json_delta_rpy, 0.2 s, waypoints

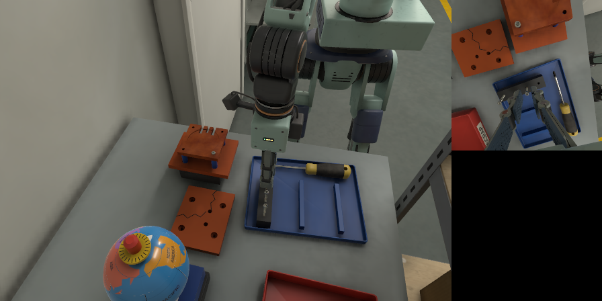R 519 -223 83, 2 2 -100, -99 10 -1, 22. Base. Camera 902 -241 589, -65 -12 -75, -14 99 -3

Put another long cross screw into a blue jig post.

{"arm": {"position": {"x": -0.5, "y": -0.8, "z": 0.0}, "grip": 0.00}, "base": {"forward": -0.1, "left": 0.0, "turn_left": 0.0}}
